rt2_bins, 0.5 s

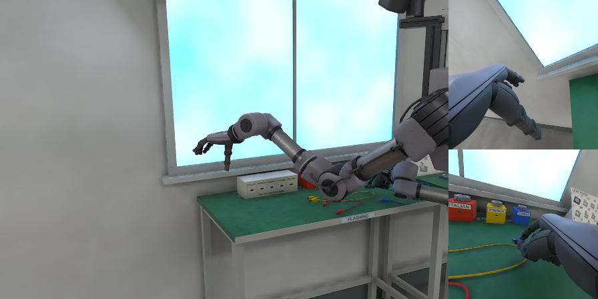R 385 -399 27, 54 -11 -84, 38 -86 35, 0, tips 25 57 117, 23 72 125, 5 36 72, -11 33 67, -26 31 62. L 749 172 234, 40 0 -91, -91 0 -40, 96, tips 15 12 123, 26 -105 124, 5 -106 125, -16 -106 122, -40 -102 103. Base. Camera -129 1209 555, 61 -76 -21, -78 -62 -4

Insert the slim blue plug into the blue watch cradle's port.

0 130 126 135 136 128 123 255 128 128 128 128 128 128 128 128 128 128 128 128 128 128 128 128 128 128 128 128 128 0 128 128 128 128 128 128 128 128 128 128 128 128 128 128 128 128 128 128
